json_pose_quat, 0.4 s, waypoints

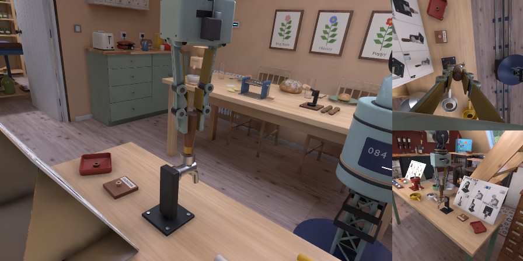R 830 -310 235, 0 0 -100, -97 26 0, 27. Camera 1210 48 421, -69 -62 -37, -68 73 7
{"arm": {"position": [0.830, -0.310, 0.235], "rotation": [0.000, -0.609, 0.793, 0.000], "gripper": 0.027}}

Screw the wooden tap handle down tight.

{"arm": {"rotation": [0.000, -0.314, 0.949, 0.000], "gripper": 0.001}}
